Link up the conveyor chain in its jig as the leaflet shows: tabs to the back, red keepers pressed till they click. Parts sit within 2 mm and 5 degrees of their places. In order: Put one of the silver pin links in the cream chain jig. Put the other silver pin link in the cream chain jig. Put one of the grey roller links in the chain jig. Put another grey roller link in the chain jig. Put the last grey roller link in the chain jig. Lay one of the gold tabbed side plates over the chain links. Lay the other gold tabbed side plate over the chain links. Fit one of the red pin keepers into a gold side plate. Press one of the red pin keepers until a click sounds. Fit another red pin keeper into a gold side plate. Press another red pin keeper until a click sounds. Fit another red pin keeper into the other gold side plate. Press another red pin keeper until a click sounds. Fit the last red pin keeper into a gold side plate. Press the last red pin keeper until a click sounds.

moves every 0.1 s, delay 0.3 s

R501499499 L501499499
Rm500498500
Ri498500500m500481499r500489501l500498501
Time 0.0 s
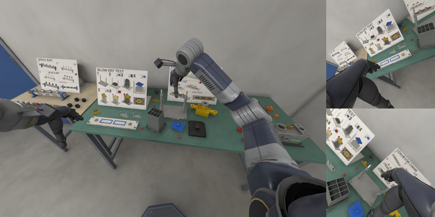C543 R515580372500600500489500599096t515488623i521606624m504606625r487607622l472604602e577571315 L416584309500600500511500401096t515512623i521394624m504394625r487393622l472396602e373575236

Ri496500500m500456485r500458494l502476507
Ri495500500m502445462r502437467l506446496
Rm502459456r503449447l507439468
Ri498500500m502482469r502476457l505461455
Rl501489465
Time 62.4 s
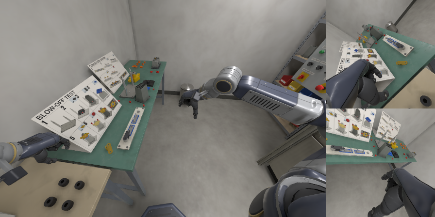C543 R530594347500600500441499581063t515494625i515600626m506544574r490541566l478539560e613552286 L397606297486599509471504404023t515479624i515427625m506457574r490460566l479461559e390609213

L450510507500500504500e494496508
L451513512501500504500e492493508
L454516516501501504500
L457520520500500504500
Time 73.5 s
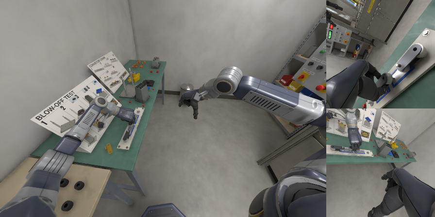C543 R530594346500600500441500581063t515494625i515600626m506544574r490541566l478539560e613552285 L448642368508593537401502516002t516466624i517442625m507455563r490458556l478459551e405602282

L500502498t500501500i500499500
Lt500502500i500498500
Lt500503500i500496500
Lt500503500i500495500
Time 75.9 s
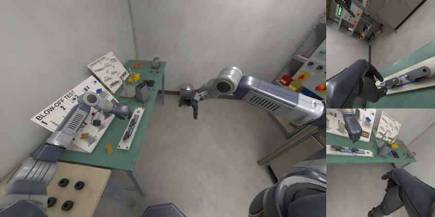C543 R530594346500600500441499581063t515494625i515600626m506544574r490541566l478539560e613552285 L443626362495595531402502479005t515469623i516440625m507457573r490460565l479461559e396601275

L495499491497483499500
L494499491497483499500
L494499491498482499500
L494499491498482498500
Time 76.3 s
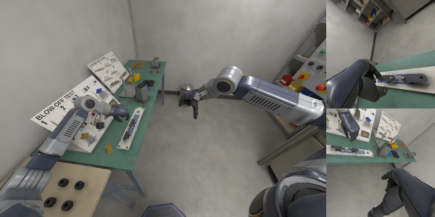C543 R530594346500600500441500581063t515494625i515600626m506544574r490541566l478539560e613552285 L440626358489596525411502454008t515469624i516437625m507457574r490460566l478461560e394603269

L494498491498483498500
L494499491497483498500e498501494
L494499491497483498500
L493499491498483498500
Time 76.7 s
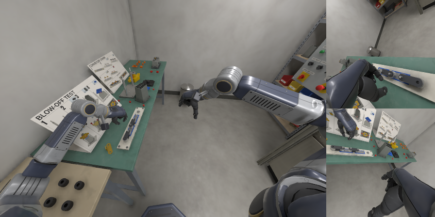C543 R530594346500600500441500581063t515494625i515600626m506544574r490541566l478539560e613552285 L437626354486597518427502432008t515470624i516437625m507457574r490460566l478461560e393605265

L494499491499483498500
L494499490499483497500
L494499490498483497500
L493499491498483498500
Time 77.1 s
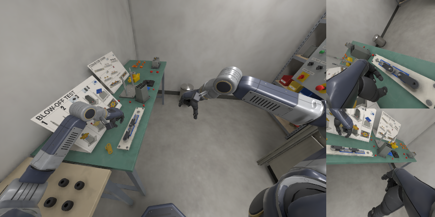C543 R530595346500600500441499581063t515494625i515600626m506544574r490541566l478539560e613552285 L434626351485598510447501415008t515470624i516437625m507457574r490460566l478461560e393607262

L493500491499483498500
L493500491499483497500e501504497
L494499491499483497500e501503498
L494499490500482497500e503504498
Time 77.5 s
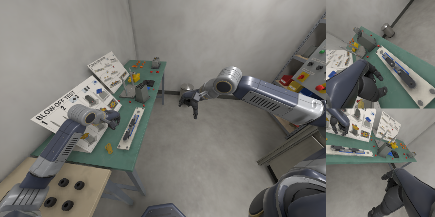C543 R530595346500600500441500581063t515494625i515600626m506544574r490541566l478539560e613552285 L432626347488599505471501404008t515470624i516437625m507457574r490460566l478461560e394610260

L493499490500482497500
L493499491500483497500
L493499491500483497500
L493500490500483498500
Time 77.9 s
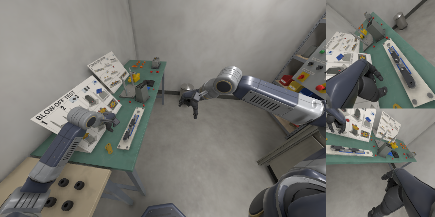C543 R530594346500600500441500581063t515494625i515600626m506544574r490541566l478539560e613552285 L429625343492600501497501400008t515470624i516437625m507457574r490460566l478461560e395612258

L494500490500483498500
L494500490500484497500
L494499490500488498500
L494499491500493499500
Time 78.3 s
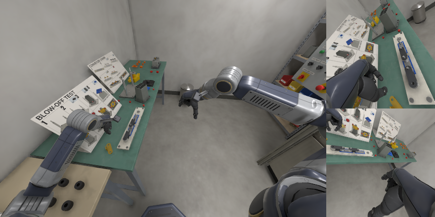C543 R530594346500600500441500581063t515494625i515600626m506544574r490541566l478539560e613552285 L426625339496600500524501403008t515470624i516437625m507457574r490460566l478461560e397615257

L496500494
L498500497500499500500
L500499499
hold
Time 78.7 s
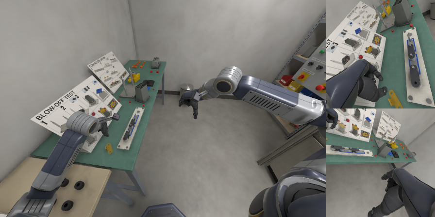C543 R530594346500600500441500581063t515494625i515600626m506544574r490541566l478539560e613552285 L423625335500600500541500409008t515470624i516437625m507457574r490460566l478461560e399617256

hold
hold
R500498498 L500498499e498496500
R500493498e499494502 L500493499e498491500
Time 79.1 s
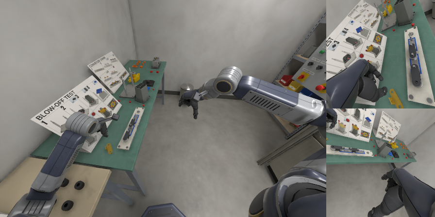C543 R530594346500600500441500581063t515494625i515600626m506544574r490541566l478539560e613552285 L423625335500600500542500409008t515470624i516437625m507457574r490460566l478461560e399617255

R500486499e499487502 L500486499e499486500
R500479499e498481502 L500480499e500481501
R500474499e498478502 L500475499e499477503
R500474499e498478502 L500474499e498476503
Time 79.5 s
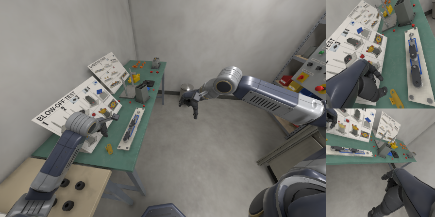C543 R530594346500600500441500581063t515494625i515600626m506544574r490541566l478539560e613553285 L423625335500600500542500409008t515470624i516437625m507457574r490460566l478461560e398618255

R500476499e499478502 L500476499e499477502
R500478499e499479502 L500478499e500479501
R500480499e499480502 L500479499e500480500
R500479498e499480502 L500479499e500480500
